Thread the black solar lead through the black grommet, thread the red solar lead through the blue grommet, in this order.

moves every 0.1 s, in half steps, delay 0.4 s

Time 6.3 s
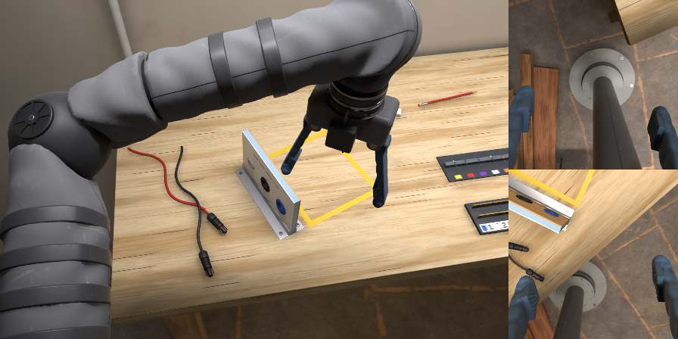C553 R529628341500600500592500460124e450583323 L409627308500600500592500460124e326565310

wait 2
R501498497
R502492490502502499500
R504486483
R505478476503504497500
R506474469503504497500
R507468460505506496500
R509462450504508494500
R514458442506510493500
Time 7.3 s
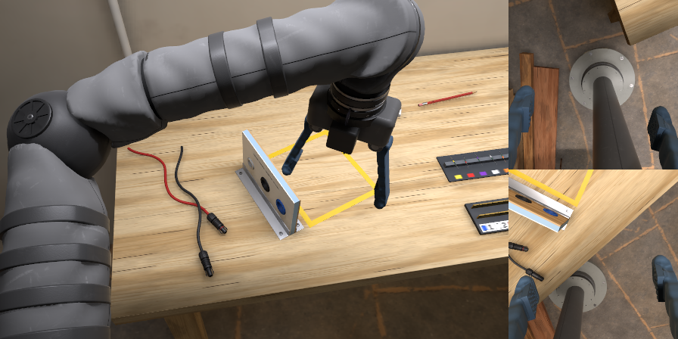C553 R530627340500600501591500459124e450582323 L409627308500600500592500460124e326565310

R523456436506514489500
R532458436509520485500
R540464446509524481500
R548468460509524475500e513536514
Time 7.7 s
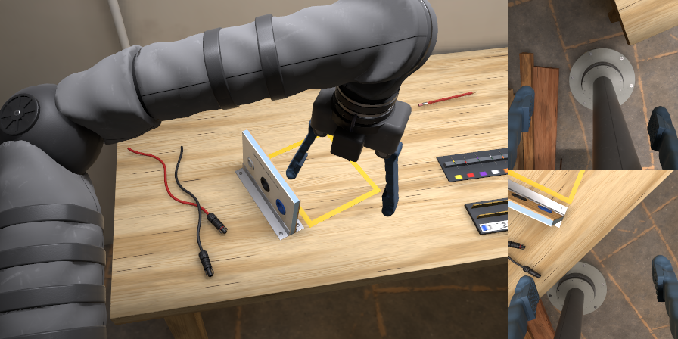C553 R531622334503600503590499456124e449579322 L409627308500600500592500460124e326565310

R554468473507524471500e519558520
R556466485507522466500e522572521
R558462493508522464500e525580522
R556456498509520459500e526586519
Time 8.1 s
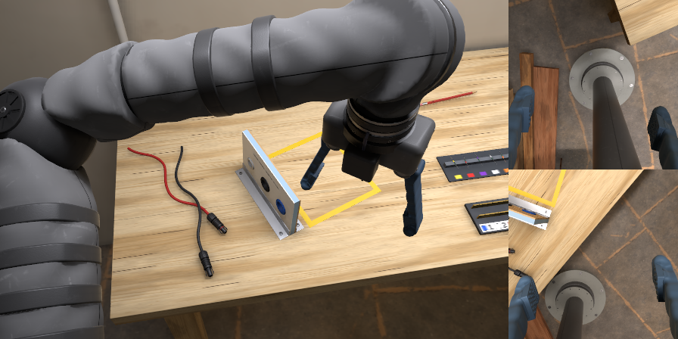C553 R535615324511599507585495448124e449577321 L409627308500600500592500460124e326565310

R551448502509518455500e527594517
R545440509509514450500e527600512
R538434517510510448500e529606507
R527428528509504444500e531610502
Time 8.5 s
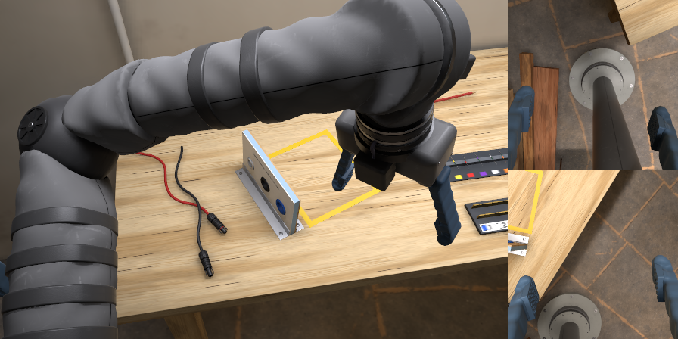C553 R544609320529595509575483436124e452587324 L409627308500600500592500460124e326565310

R510426539508498442500e532616497
R493424555504492439500e533622490
R473428570504486437500e533626481
R452436586502478438500e535628474
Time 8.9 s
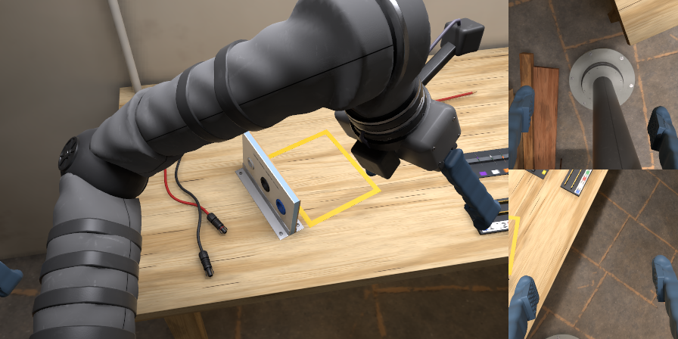C553 R552600321554584510563468429124e457602327 L409627308500600500592500460124e326565310

R427448603499470437500e537630465
R403468618493462438500e539632455
R385494623477458436500e548634445
R397522610440462430500e566626437
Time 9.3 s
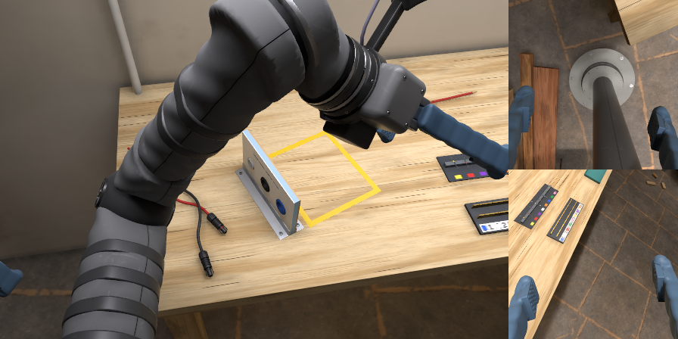C553 R552588329578561514551452429124e462621326 L409627308500600500592500460124e326565310

R437534572400480425500e586602437
R489530531374504425500e596572444
R524516496365526429500e598546454
R540502476364542436500e595528457
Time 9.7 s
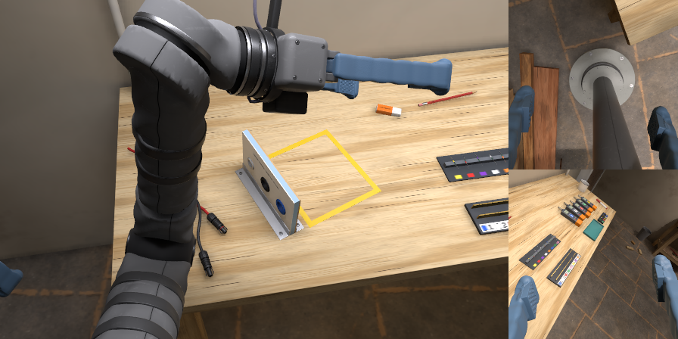C553 R539581346591532528542432440124e468642319 L409627308500600500592500460124e326565310

R539492468364552441500e593518458
R534486468365560445500e593514458
R526482469365568449500e591510454
R517482473367576455500e591506452
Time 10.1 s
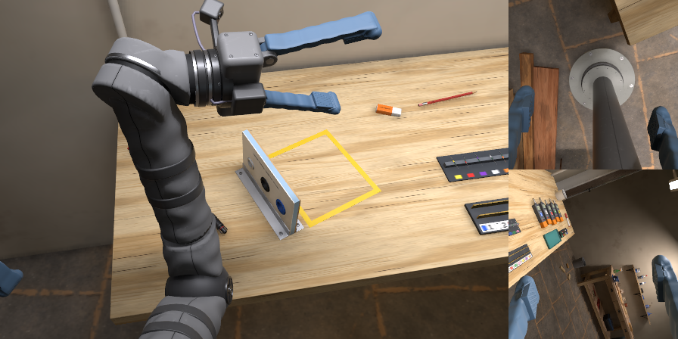C553 R532585354598507519508400495124e482656310 L409627308500600500592500460124e326565310

R505480476370586456500e590500451
R492478477376598455500e594496445
R468474470389612445500e601490435
R428468455424610428500e605482429
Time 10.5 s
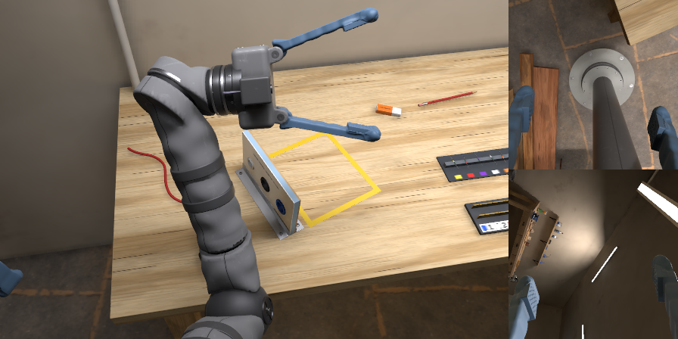C553 R538584349597479492489427567124e497659303 L409627308500600500592500460124e326565310

R384470437465584408500e598478430
R348482424503546394500e585476435
R327504417520512385500
R321530418525490381500
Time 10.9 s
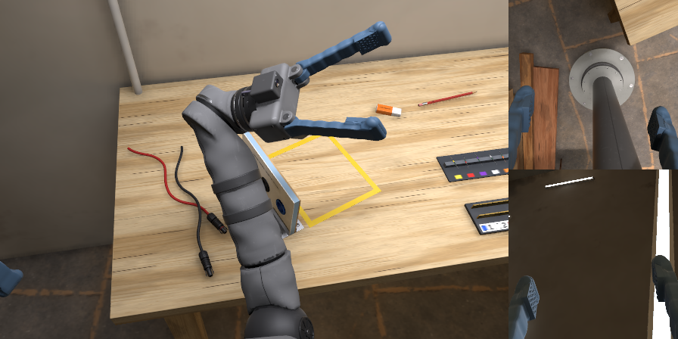C553 R538580345577442473525488596124e512659294 L409627308500600500592500460124e326565310

R325560421522478378500
R332590424514472376500
R345616427507470375500
R361638429502470377500e550462455
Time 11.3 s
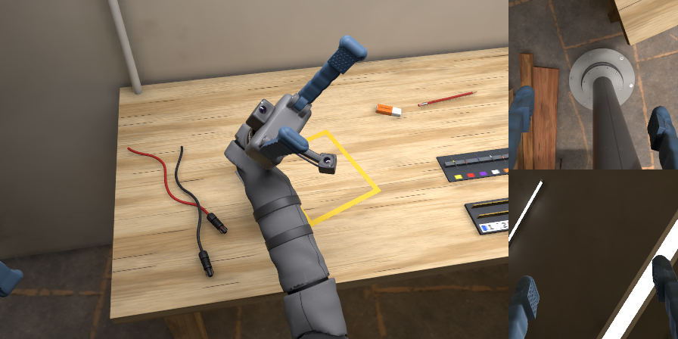C553 R516576334523411461550476583124e527656283 L409627308500600500592500460124e326565310

R379652430501472380500
R391658434508476388500
R399650437524480398500e522458501
R405638447544484414500e509456527
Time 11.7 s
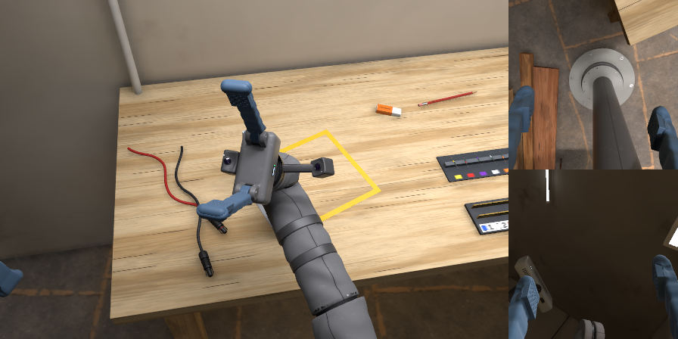C553 R489589322469418453511447584124e536650274 L409627308500600500592500460124e326565310

R415620460559486429500e500454546
R428608474570486444500e493454555
R442598488575486451500e489452557
R460594502575486457500e491450554
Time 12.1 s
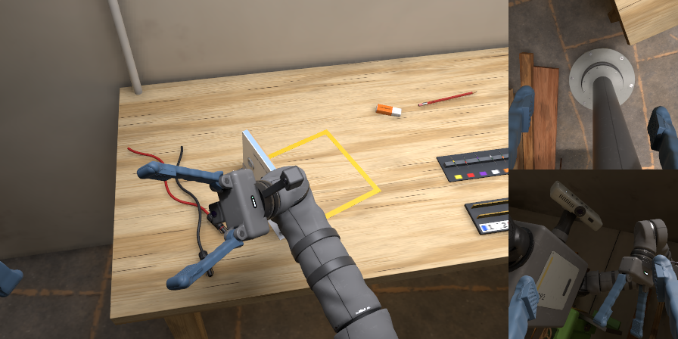C553 R469613311433451444467452581124e542644270 L409627308500600500592500460124e326565310

R474588515574484460500e491448550
R488584527573484462500e491446545
R499576538571482463500e491446541
R509568546567482465500e492446536
